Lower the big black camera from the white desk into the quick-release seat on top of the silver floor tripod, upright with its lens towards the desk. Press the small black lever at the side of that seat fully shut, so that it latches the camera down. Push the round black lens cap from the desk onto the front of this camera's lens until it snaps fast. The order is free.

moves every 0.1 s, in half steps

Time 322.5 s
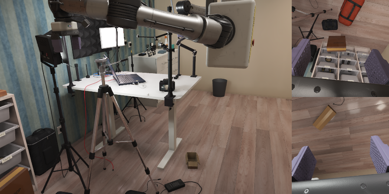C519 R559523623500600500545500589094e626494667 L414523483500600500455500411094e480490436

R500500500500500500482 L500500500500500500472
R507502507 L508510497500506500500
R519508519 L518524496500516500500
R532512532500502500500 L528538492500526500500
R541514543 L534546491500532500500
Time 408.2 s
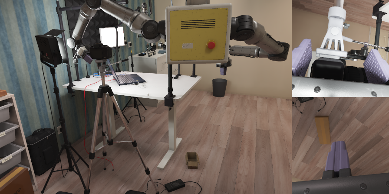C519 R634594632500600500595500532000e696549580 L413554604571566476533499594091e430465588

hold
hold
L500500500
hold
L493504504501502502500
L483510511504506507500
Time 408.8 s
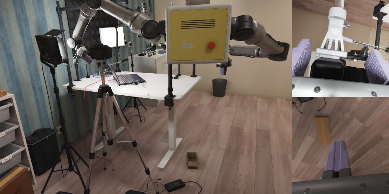C519 R634594632500600500595500532000e696549580 L412554605570566474534500594094e430465588

L476516518504510510500
L474518526505512511500
L475518532504510510500
L479516539504508507500e497524521
L483516537503504505500
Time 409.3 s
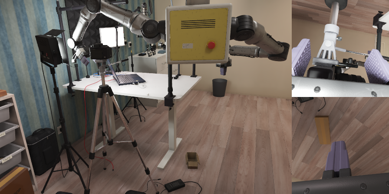C519 R634594632500600500595500532000e696549580 L406559612562573471542500591094e428470592

L488512531502504503500
L493508519
L497504507501500502500
hold
hold
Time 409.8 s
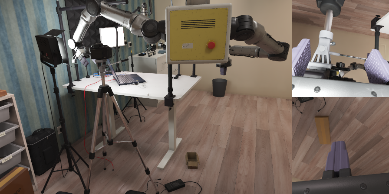C519 R634594632500600500595500532000e696549580 L404561617560574471544500590094e427474594

hold
hold
hold
hold
hold
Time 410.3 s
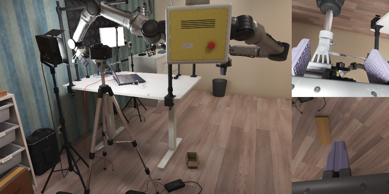C519 R634594632500600500595500532000e696549580 L404561617560574471544500590094e427474594

hold
hold
hold
hold
hold
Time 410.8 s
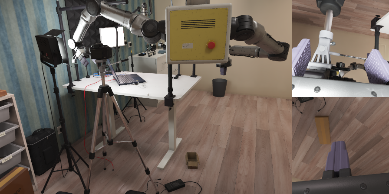C519 R634594632500600500595500532000e696549580 L404561617560574471544500590094e427473594

done
